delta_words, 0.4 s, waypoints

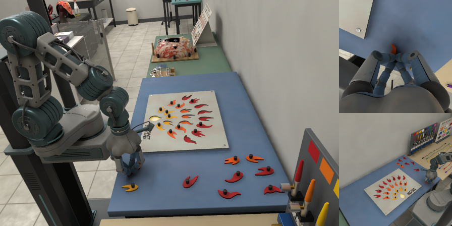R -192 618 649, 0 100 0, -33 0 -95, 6, tips 0 -12 157, 13 0 157, 0 13 157, -13 0 156. Base. Camera 642, -5 53 85, 100 9 0

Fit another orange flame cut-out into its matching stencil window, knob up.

R up 15 away 1 ccw 1 close 6t500511494i484500491m500484491r515500492 B500500500
